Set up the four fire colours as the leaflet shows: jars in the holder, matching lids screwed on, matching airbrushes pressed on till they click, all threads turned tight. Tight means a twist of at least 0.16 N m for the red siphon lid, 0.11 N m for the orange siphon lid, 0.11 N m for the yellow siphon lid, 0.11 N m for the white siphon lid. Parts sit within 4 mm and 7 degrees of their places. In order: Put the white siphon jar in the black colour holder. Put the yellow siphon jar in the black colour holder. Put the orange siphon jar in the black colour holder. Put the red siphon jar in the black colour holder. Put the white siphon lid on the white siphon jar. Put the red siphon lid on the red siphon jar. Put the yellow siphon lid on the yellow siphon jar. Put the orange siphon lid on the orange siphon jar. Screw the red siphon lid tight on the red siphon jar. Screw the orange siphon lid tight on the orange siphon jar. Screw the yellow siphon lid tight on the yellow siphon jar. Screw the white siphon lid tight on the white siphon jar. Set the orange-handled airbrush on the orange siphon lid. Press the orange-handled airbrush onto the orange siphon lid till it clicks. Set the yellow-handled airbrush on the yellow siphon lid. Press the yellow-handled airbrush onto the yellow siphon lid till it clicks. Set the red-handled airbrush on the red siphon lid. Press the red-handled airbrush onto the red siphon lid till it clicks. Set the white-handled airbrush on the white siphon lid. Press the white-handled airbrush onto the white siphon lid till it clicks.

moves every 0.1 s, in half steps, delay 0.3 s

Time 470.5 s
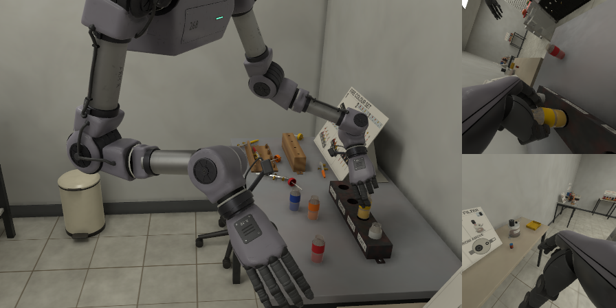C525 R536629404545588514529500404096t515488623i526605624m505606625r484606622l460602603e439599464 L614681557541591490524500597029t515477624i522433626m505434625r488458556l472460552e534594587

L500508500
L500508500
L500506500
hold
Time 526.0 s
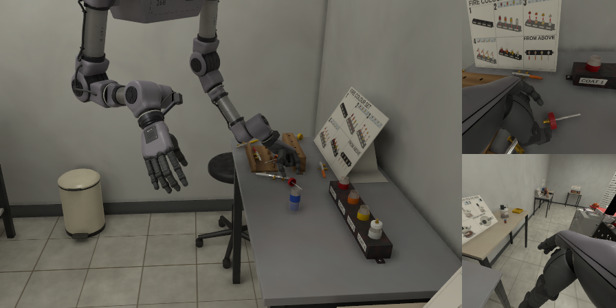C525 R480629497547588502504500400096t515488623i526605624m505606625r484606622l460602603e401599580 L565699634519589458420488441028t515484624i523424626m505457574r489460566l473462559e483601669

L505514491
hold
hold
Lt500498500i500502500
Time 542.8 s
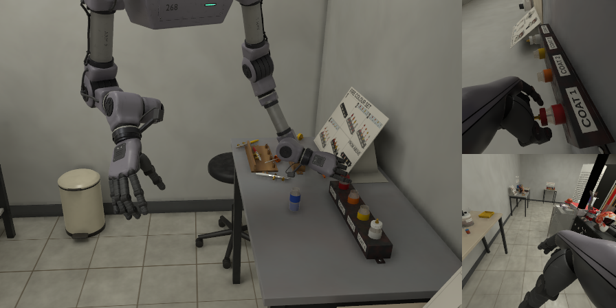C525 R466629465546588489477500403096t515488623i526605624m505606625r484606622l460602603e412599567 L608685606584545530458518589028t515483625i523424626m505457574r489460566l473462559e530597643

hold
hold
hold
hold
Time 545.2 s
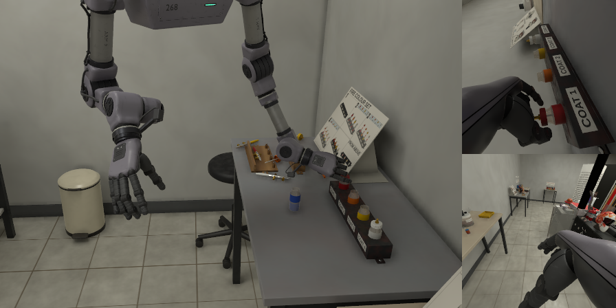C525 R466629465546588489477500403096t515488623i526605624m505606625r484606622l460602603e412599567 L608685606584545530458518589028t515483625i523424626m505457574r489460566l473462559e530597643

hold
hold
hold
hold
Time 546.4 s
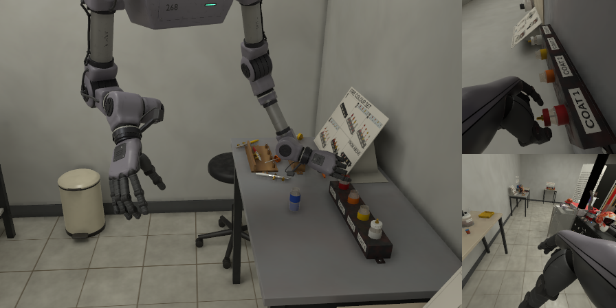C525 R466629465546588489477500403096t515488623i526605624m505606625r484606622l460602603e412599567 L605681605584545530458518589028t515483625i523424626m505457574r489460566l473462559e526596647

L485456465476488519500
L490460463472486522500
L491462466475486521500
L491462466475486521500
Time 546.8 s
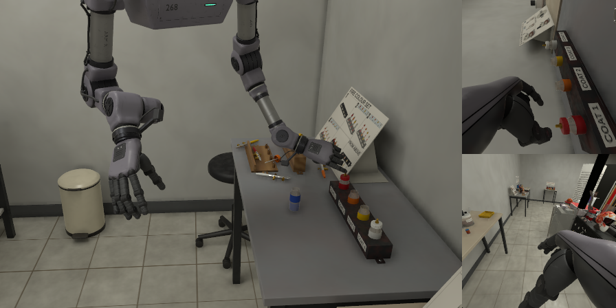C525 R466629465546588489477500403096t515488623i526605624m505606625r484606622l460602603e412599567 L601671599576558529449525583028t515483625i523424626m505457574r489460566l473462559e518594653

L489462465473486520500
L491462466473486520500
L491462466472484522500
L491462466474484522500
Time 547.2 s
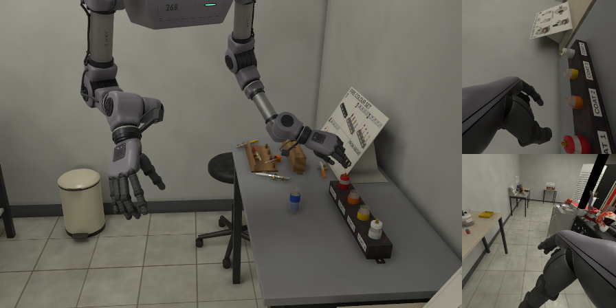C525 R466629465546588489477500403096t515488623i526605624m505606625r484606622l460602603e412599567 L598664591563574524437531571028t515483625i523424626m505457574r489460566l473462559e513593653

L491462466475484521500
L492462468475486521500
L492462468473486520500
L492464468473486520500
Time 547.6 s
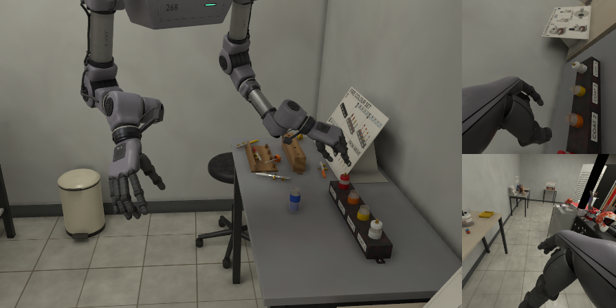C525 R466629465546588489477500403096t515488623i526605624m505606625r484606622l460602603e412599567 L596657583548587514425532557028t515483625i523424626m505457574r489460566l473462559e508594650

L491464466474484522500
L491464466474484522500
L490464467475486521500
L490464467474486522500
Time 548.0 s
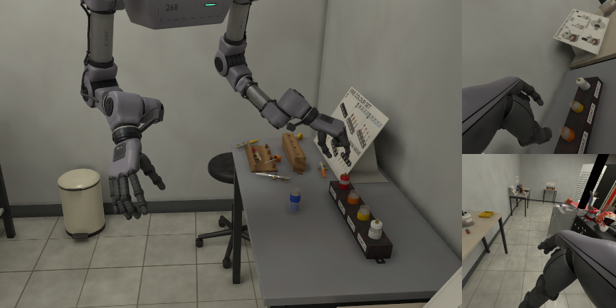C525 R466629466546588489477500403096t515488623i526605624m505606625r484606622l460602603e412599567 L593649576532595500414529543028t515483625i523424626m505457574r489460566l473462559e504595646

L490464467474486522500
L491464466472486522500
L492464468472486522500
L492466468474484522500
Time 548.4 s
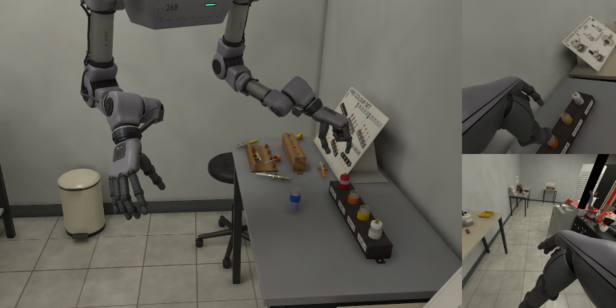C525 R466629465546588489477500403096t515488623i526605624m505606625r484606622l460602603e412599567 L591642568518597484407522529028t515483625i523424626m505457574r489460566l473462559e503597642

L490466467474484522500
L490468467475486521500
L492470473476488519500
L495476479483490516500
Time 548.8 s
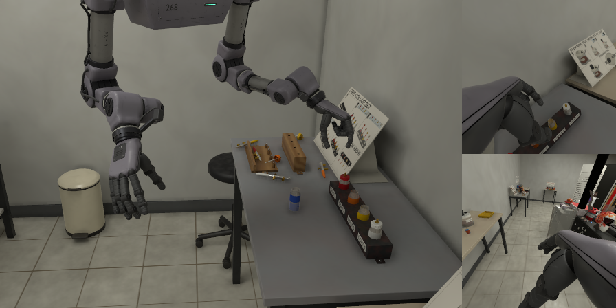C525 R466629465546588489477500403096t515488623i526605624m505606625r484606622l460602603e412599567 L588634561505594467402511515028t515483625i523424626m505457574r489460566l473462559e504598638

L497484485487494511500
L498492492
L498498499
hold
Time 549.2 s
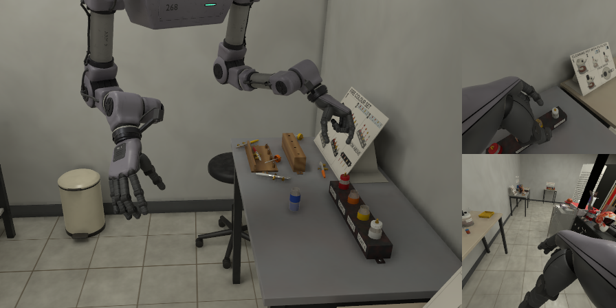C525 R466629465546588489477500403096t515488623i526605624m505606625r484606622l460602603e412599567 L587629555498589454400501507028t515483625i523424626m505457574r489460566l473462559e505599636

hold
hold
hold
hold
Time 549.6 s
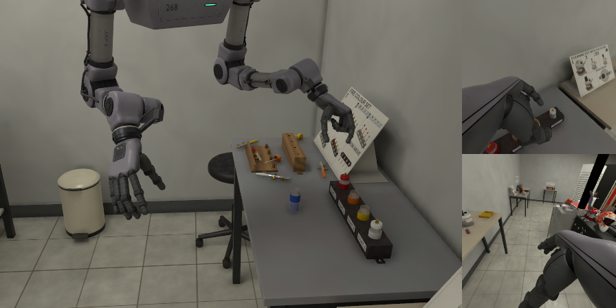C525 R466629465546588489477500403096t515488623i526605624m505606625r484606622l460602603e412599567 L587629555497588453400500507028t515483625i523424626m505457574r489460566l473462559e505599636

B500501502
B500503506
B500506512
B501509519
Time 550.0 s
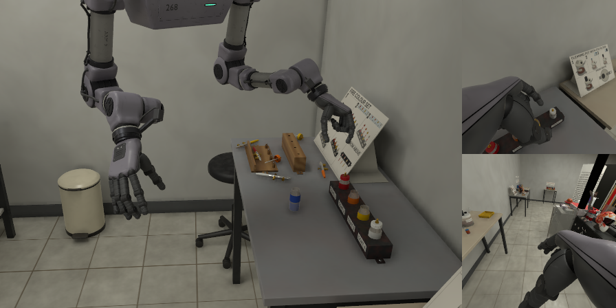C525 R466629465546588489477500403096t515488623i526605624m505606625r484606622l460602603e412599567 L587629555497588453400500506028t515483625i523424626m505457574r489460566l473462559e505599636

B502512525
B502515531
B502518537
B503520543
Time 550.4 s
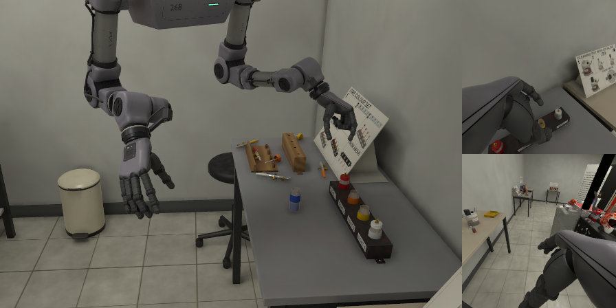C525 R475629467546588492482500402096t515488623i526605624m505606625r484606622l460602603e416599566 L591629563500588453400500501028t515483625i523424626m505457574r489460566l473462559e506599640

B503522547
B503525552
L500500500500498500500 B503528557
L500500500 B503530563
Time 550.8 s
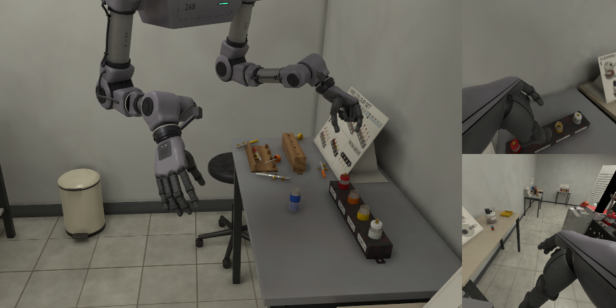C525 R497629473547588497495500400096t515488623i526605624m505606625r484606622l460602603e427599564 L600629583505588454401500489028t515483625i523424626m505457574r489460566l473462559e506599648

B503532567
B504534570
B504536574
B504537577
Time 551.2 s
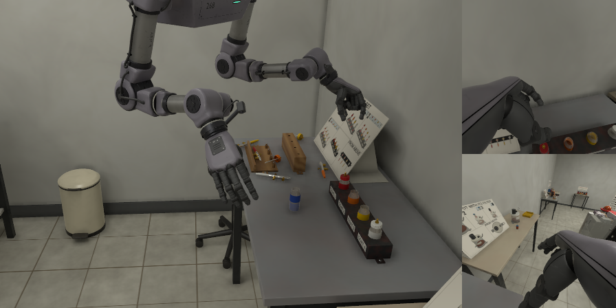C525 R528629487547588506512500401096t515488623i526605624m505606625r484606622l460602603e442599564 L610628613514588455404500471028t515483625i523424626m505457574r489460566l473462559e505599660

B503539580
B503540583
B503541585
B504541585
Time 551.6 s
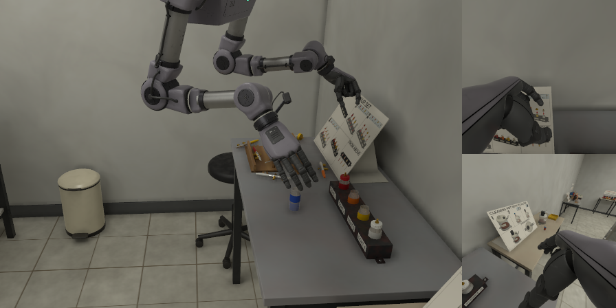C525 R562629512544588516534500406096t515488623i526605624m505606625r484606622l460602603e462599567 L614629653523588459413500450028t515483625i523424626m505457574r489460566l473462559e501599676

B504542588
B504543589
B503542587
B503542587
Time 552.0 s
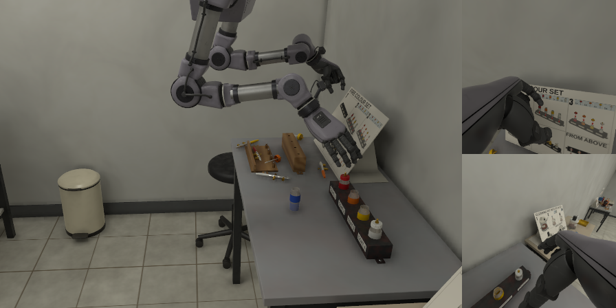C525 R593629548539588527557500418096t515488623i526605624m505606625r484606622l460602603e482599576 L608628698533588467429500430028t515483625i523424626m505457574r489460566l473462559e493599691

B503542587
B504541586
B504541584
B504540583
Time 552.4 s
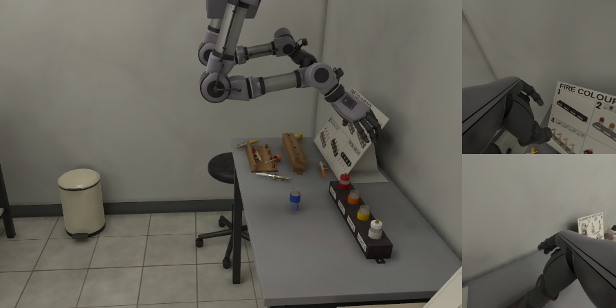C525 R614629592531588536576500435096t515488623i526605624m505606625r484606622l460602603e499599590 L590628740540588476449500414028t515483625i523424626m505457574r489460566l473462559e480599704

B503539581
B503536576
B503535572
L500500500500500500500 B504533570
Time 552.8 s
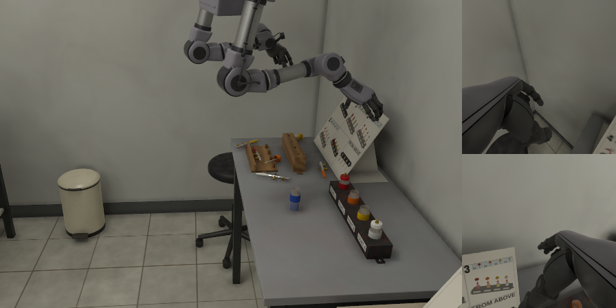C525 R623629637521588542590500456096t515488623i526605624m505606625r484606622l460602603e512599608 L563628775545588487471500404028t515483625i523424626m505457574r489460566l473462559e466599713

B504532566
B503530563
B503527557
B503524551
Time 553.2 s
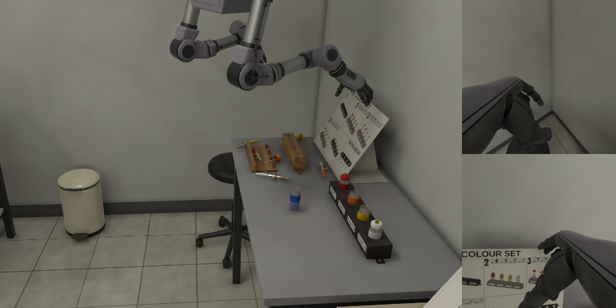C525 R622629675512588545597500475096t515488623i526605624m505606625r484606622l460602603e519599624 L535629798547588496492500400028t515483625i523424626m505457574r489460566l473462559e452599718

B503523546
B502520541
B502517535
B502514530
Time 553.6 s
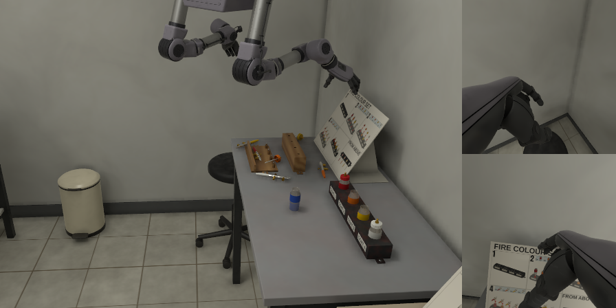C525 R616629704505588547600500490096t515488623i526605624m505606625r484606622l460602603e522599637 L510628812547588503507500400028t515483625i523424626m505457574r489460566l473462559e441599720

B502511524
B501508518
B501506511
B501503505
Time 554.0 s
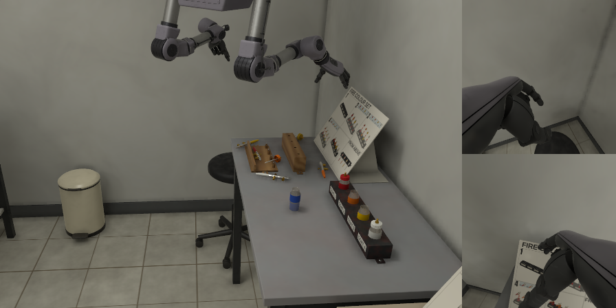C525 R610629720500588547600500500096t515488623i526605624m505606625r484606622l460602603e523599645 L495628818547588508517500401028t515483625i523424626m505457574r489460566l473462559e435599720

hold
hold
hold
hold
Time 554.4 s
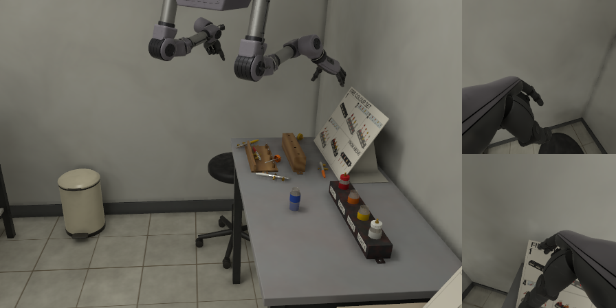C525 R608629724499588547600500502096t515488623i526605624m505606625r484606622l460602603e523599647 L492628819546588509519500402028t515483625i523424626m505457574r489460566l473462559e433599720

hold
hold
Rm500499500
Rm500485500r501492501l500499501
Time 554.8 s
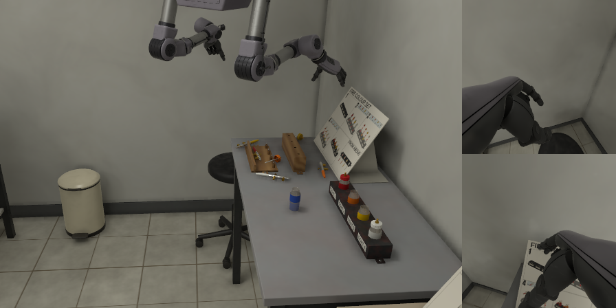C525 R608629724499588547600500502096t515488623i526605624m505606625r484606622l460602603e523599647 L492629819546588509519500402028t515483625i523424626m505457574r489460566l473462559e434599720

Rm500453485r503462496l504480506
Ri500499500m500445465r505438470l511449498
Rm500458453r504446450l512438470
Rm500482464r502472454l508459452
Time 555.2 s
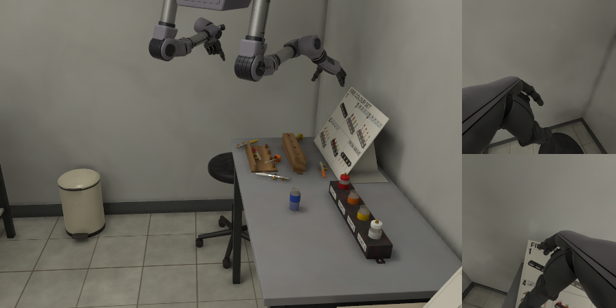C525 R608629724499588547600500502093t515488623i526605624m505586624r485593623l461597606e523599647 L492628819546588509519500402028t515483625i523424626m505457574r489460566l473462559e434599720

Rr500495473l502485462
Rm500498494
Rr500501495l500500495
Ri500499501l500501497
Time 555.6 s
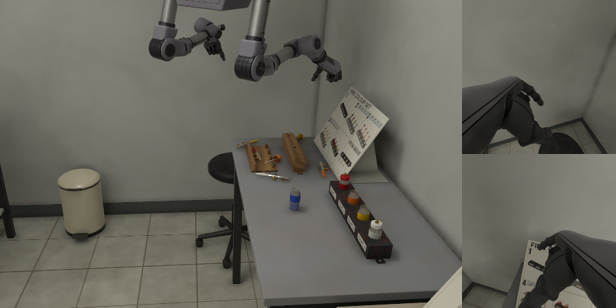C525 R608629724499588547600500502071t515488623i526604624m505544576r489539571l473537565e523599647 L492628819546588509519500402028t515483625i523424626m505457574r489460566l473462559e433599720

R496514503500496500500t500504501i499492501
R491538509499490502500t500507501i499489501l500501499
R485566515501482503500t500510501i499487500
R481586519501474503500t500510501i499489500
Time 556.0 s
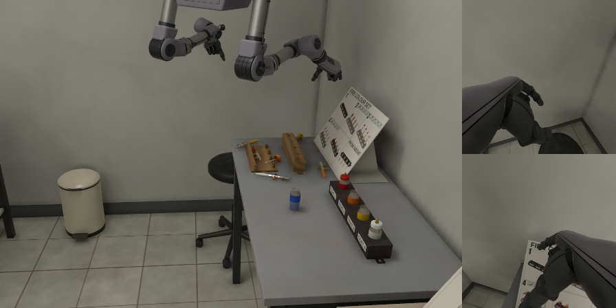C525 R608630724499588547600500503069t515489623i526602625m505543574r489540566l473537560e523599647 L492628819546588509519500402028t515483625i523424626m505457574r489460566l473462559e433599720

R478598520500470504500t500510500i499490500
R477604522500470504500t500511500i499490500
R478604524500470504500t500511500i500494500
R478604524500468504500t500511500i500495500
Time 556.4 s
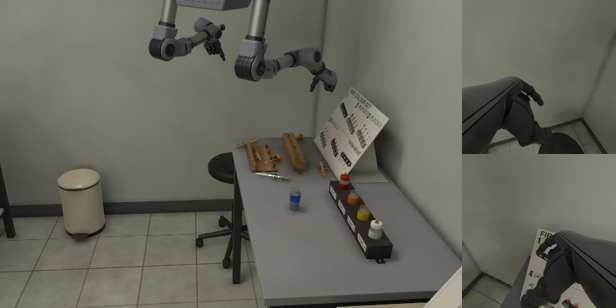C525 R604647728489588546598502520049t515501625i524586626m505543574r489540566l473538560e524599646 L492629819546588509519500402028t515483625i523424626m505457574r489460566l473462559e434599720

R478602524500470504500t499500500i500499500
R477604522500470504500t500507500i499489499m500500499r500500499l500500499
R476602523500470504500t500498500i500498500m500501500r500499500l500499500
R479598523501470503500t500503500i500499500r500500501l500499500
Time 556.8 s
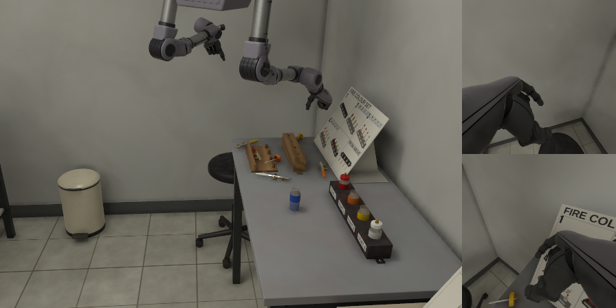C525 R598669733476588542591506541034t515512625i523579626m505543574r489540566l473538560e529601652 L492629819546588509519500402028t515483625i523424626m505457574r489460566l473462559e434599720

R482580520501476503500i500501500m500500501r500500501l500500501
R488562514499482502500t501513498i499488498m500500498r500501498l500501499
R493536508499488502500t500501500i500501500m500499500r500500499l500501500
R496514503t500502500i500501501
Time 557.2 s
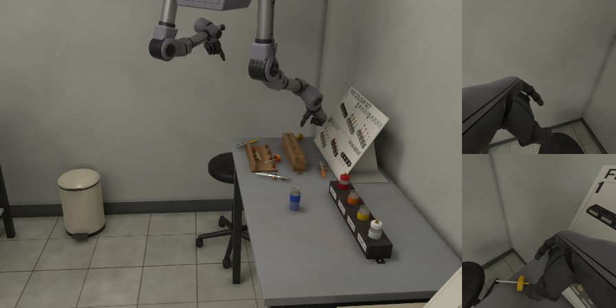C525 R593689737466587536581507559031t515513625i523576625m505544574r489540566l473537560e538603661 L492628819546588509519500402028t515483625i523424626m505457574r489460566l473462559e434599720

R498504499t500496500i501507501m500500501r500500501
Rt500499500r500500501
Rt500499500
Ri500501500
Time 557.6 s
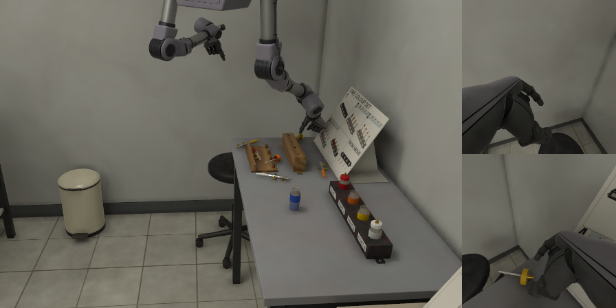C525 R592694738463587534577508563026t515517624i523575626m505543574r489540565l473538559e541603664 L492629819546588509519500402028t515483625i523424626m505457574r489460566l473462559e434599720

hold
hold
hold
hold
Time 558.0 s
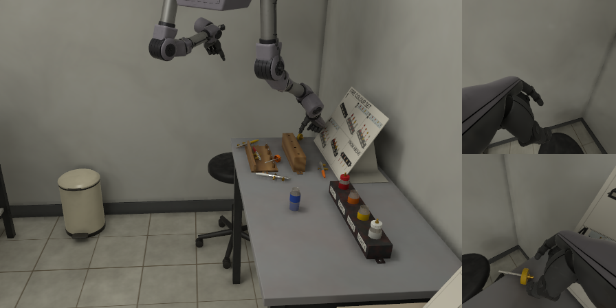C525 R592694738463587534577508563028t515516624i523576626m505544574r489540566l473538560e541603664 L492629819546588509519500402028t515483625i523424626m505457574r489460566l473462559e433599720

hold
hold
hold
hold
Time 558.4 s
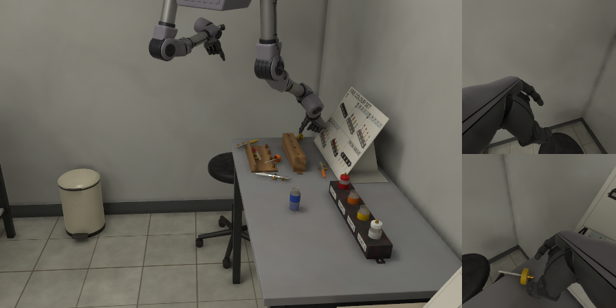C525 R592694738463587534577508563029t515516624i523576626m505544574r489540566l473538560e541603664 L492628819546588509519500402028t515483625i523424626m505457574r489460566l473462559e433599720

hold
hold
hold
hold
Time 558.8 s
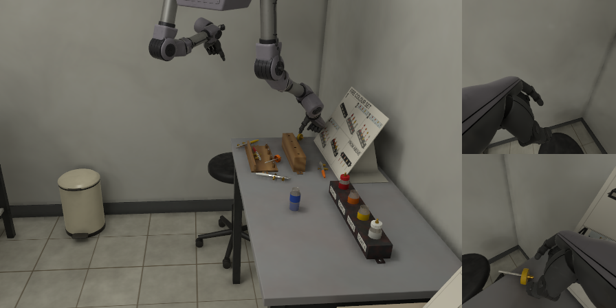C525 R592694738463587534577508563029t515516624i523576626m505544574r489540566l473538560e541603664 L492628819546588509519500402028t515483625i523424626m505457574r489460566l473462559e433599720

hold
hold
hold
hold
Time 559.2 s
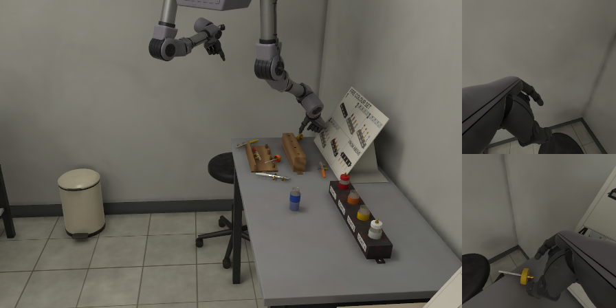C525 R592694738463587534577508563029t515516624i523576626m505544574r489540566l473538560e541603664 L492628819546588509519500402028t515483625i523424626m505457574r489460566l473462559e433599720

hold
hold
hold
hold
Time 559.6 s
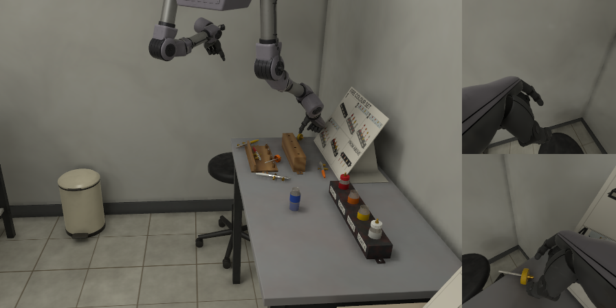C525 R592694738463587534577508563029t515516624i523576626m505544574r489540566l473538560e541603664 L492628819546588509519500402028t515483625i523424626m505457574r489460566l473462559e433599720

hold
hold
hold
hold
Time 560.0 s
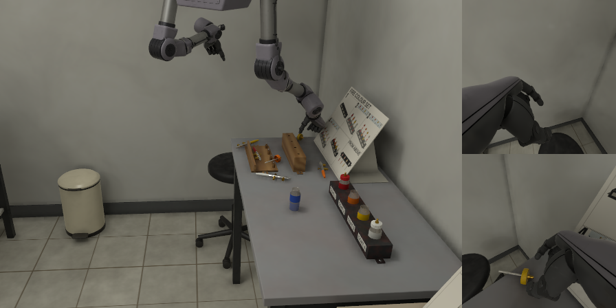C525 R592694738463587534577508563029t515516624i523576626m505544574r489540566l473538560e541603664 L492628819546588509519500402028t515483625i523424626m505457574r489460566l473462559e433599720

hold
hold
hold
hold
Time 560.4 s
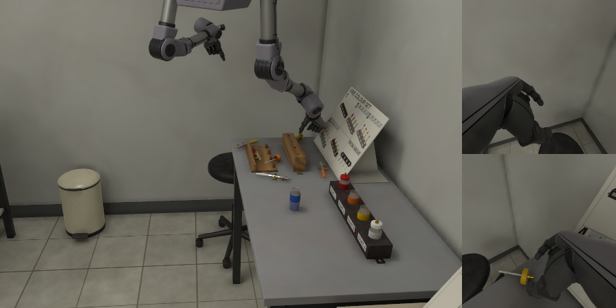C525 R592694738463587534577508563029t515516624i523576626m505544574r489540566l473538560e541603664 L492628819546588509519500402028t515483625i523424626m505457574r489460566l473462559e433599720

hold
hold
hold
hold
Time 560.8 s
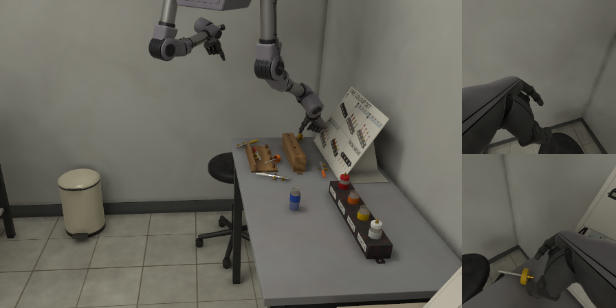C525 R592694738463587534577508563029t515516624i523576626m505544574r489540566l473538560e541603664 L492628819546588509519500402028t515483625i523424626m505457574r489460566l473462559e433599720

hold
hold
hold
hold
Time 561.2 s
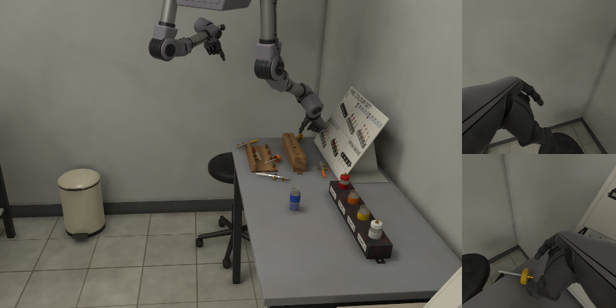C525 R592694738463587534577508563029t515516624i523576626m505544574r489540566l473538560e541603664 L492628819546588509519500402028t515483625i523424626m505457574r489460566l473462559e433599720

hold
hold
hold
hold
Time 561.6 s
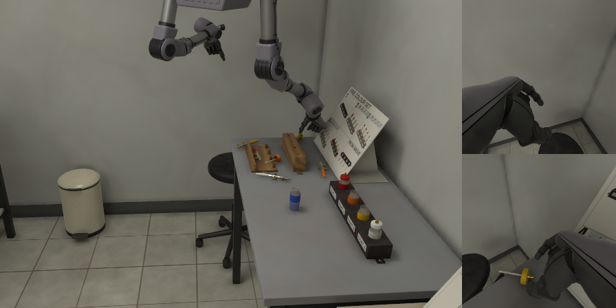C525 R592694738463587534577508563029t515516624i523576626m505544574r489540566l473538560e541603664 L492628819546588509519500402028t515483625i523424626m505457574r489460566l473462559e433599720

hold
hold
hold
hold
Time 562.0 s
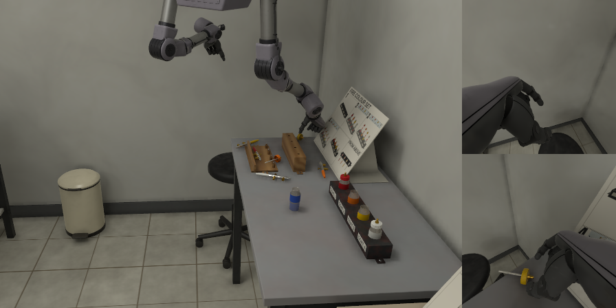C525 R592694738463587534577508563029t515516624i523576626m505544574r489540566l473538560e541603664 L492628819546588509519500402028t515483625i523424626m505457574r489460566l473462559e433599720

hold
hold
hold
R495514504
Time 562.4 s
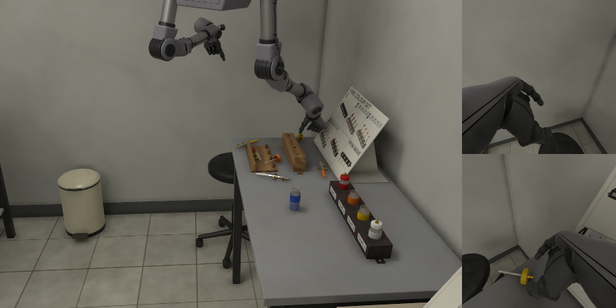C525 R592694738463587534577508563029t515516624i523576626m505544574r489540566l473538560e541603664 L492628819546588509519500402028t515483625i523424626m505457574r489460566l473462559e433599720

R488528509
R486532513
R487530511
R490528510
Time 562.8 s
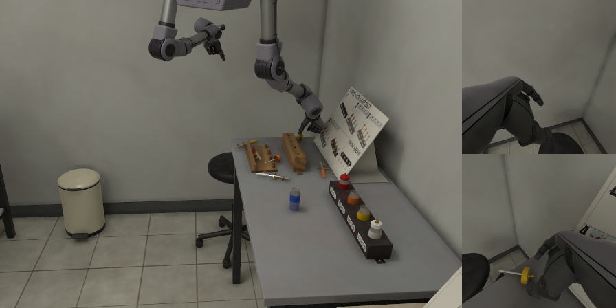C525 R591697739463586534577508563029t515516624i523576626m505544574r489540566l473538560e542603666 L492629819546588509519500402028t515483625i523424626m505457574r489460566l473462559e434599720

R489526508
R493514505
hold
hold
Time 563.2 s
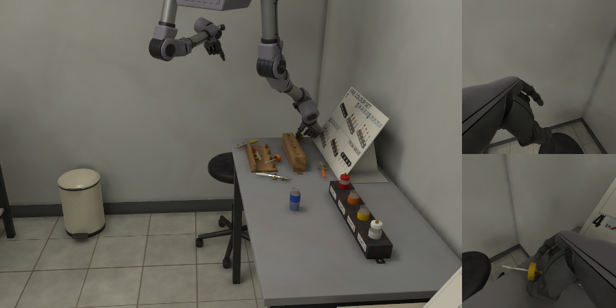C525 R589703741463586534578508563029t515516624i523576626m505544574r489540566l473538560e544603671 L492628819546588509519500402028t515483625i523424626m505457574r489460566l473462559e434599720

Rt500502500i500498500
Rt500505500i500495500
Rt500505500
Rt500505500i500495500
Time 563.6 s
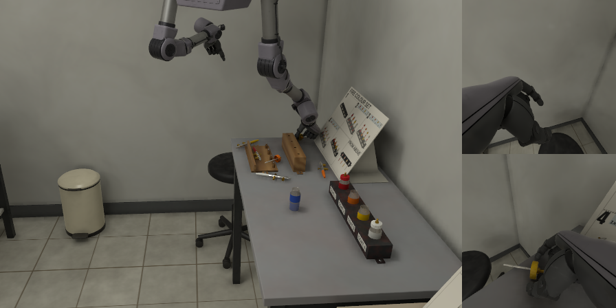C525 R588703742463587534577508563028t515517624i523576626m505544574r489540566l473538560e544603672 L492628819546588509519500402028t515483625i523424626m505457574r489460566l473462559e434599720

Rt500504500i500495500
Rt500504500i500495500
Rt500504500i500495500
Rt500504500i500499500
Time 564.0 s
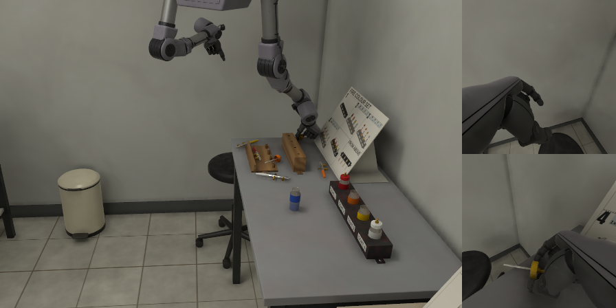C525 R588703742463587534577508563019t515522624i523570626m505544574r489540566l473538560e544603672 L492628819546588509519500402028t515483625i523424626m505457574r489460566l473462559e433599720

Rt500505499i499494499r500500499
Rt501511497i499488496m500500497r500500497l500500497
Rt502516495i499482494
Rm500500497r500500497
